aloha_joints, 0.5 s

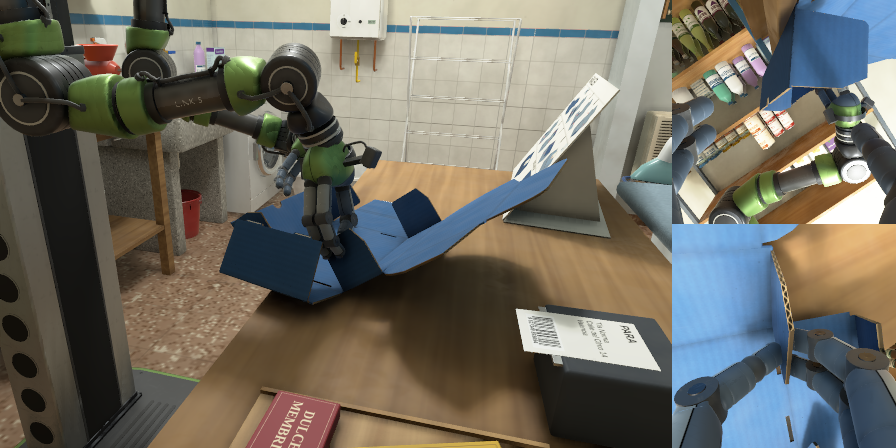R joints -9 5 97 12 -77 111, 563 -179 925, 20 -39 -90, -35 -88 31, 0, tips 0 -8 144, 12 7 145, -12 5 146. L joints 23 -13 84 108 -76 115, 425 114 945, 21 -94 -26, 78 0 63, 103, tips 0 61 146, 12 -59 147, -12 -59 147. Torso joints 740. Base. Camera 715 -779 1206, -23 90 -37, 97 25 3
[0.406, -0.232, 1.468, 1.885, -1.330, 2.001, 0.82, 0.000, 0.061, 0.146, 0.012, -0.059, 0.147, -0.012, -0.059, 0.147, -0.161, 0.095, 1.690, 0.210, -1.345, 1.938, 0.00, 0.000, -0.008, 0.144, 0.012, 0.007, 0.145, -0.012, 0.005, 0.146, 0.740, 0.000, 0.000, 0.000]

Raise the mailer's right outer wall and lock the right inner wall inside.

[0.406, -0.233, 1.470, 1.884, -1.329, 2.001, 0.84, 0.000, 0.063, 0.146, 0.012, -0.061, 0.146, -0.012, -0.061, 0.146, -0.190, 0.112, 1.670, 0.268, -1.377, 1.795, 0.00, 0.000, 0.013, 0.133, 0.012, -0.012, 0.137, -0.012, -0.014, 0.136, 0.740, 0.000, 0.000, 0.000]
